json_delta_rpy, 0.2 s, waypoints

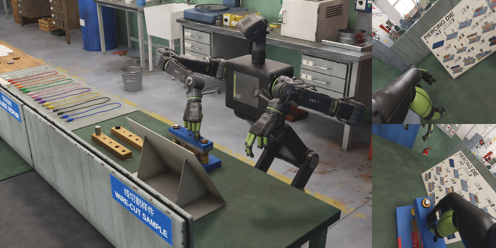R 437 54 145, 0 -1 -100, 70 72 0, 10, tips 15 29 124, 15 64 125, 7 44 64, -10 41 57, -22 41 52. L 438 396 209, 0 0 -100, -100 -1 0, 68, tips 15 -5 124, 24 -88 126, 6 -89 125, -10 -40 66, -21 -39 59. Base. Camera 1504 1343 939, -56 -72 -41, -78 63 -3

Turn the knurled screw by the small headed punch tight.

{"right": {"position": {"x": 1.3, "y": -0.5, "z": -0.1}, "rotation": {"roll": -0.1, "pitch": 0.0, "yaw": -23.0}, "grip": 0.00, "thumb": {"thumb_x": 0.4, "thumb_y": 11.1, "thumb_z": -2.4}, "index": {"index_x": 1.7, "index_y": -12.4, "index_z": -3.5}, "middle": {"middle_x": 0.0, "middle_y": 0.7, "middle_z": -1.2}, "ring": {"ring_x": 0.0, "ring_y": 0.7, "ring_z": -0.6}, "little": {"little_x": 0.4, "little_y": -0.2, "little_z": 0.1}}, "left": {"position": {"x": 0.4, "y": -0.7, "z": 0.6}, "rotation": {"roll": 0.1, "pitch": 0.0, "yaw": 0.0}, "thumb": {"thumb_x": -0.1, "thumb_y": 0.6, "thumb_z": -0.1}, "index": {"index_x": -0.1, "index_y": -0.7, "index_z": -0.1}, "middle": {"middle_x": 0.0, "middle_y": 0.2, "middle_z": 0.0}, "ring": {"ring_x": -0.1, "ring_y": -0.1, "ring_z": -0.4}, "little": {"little_x": -0.1, "little_y": -0.1, "little_z": 0.0}}, "base": {"forward": 0.0, "left": 0.1, "turn_left": 0.0}}
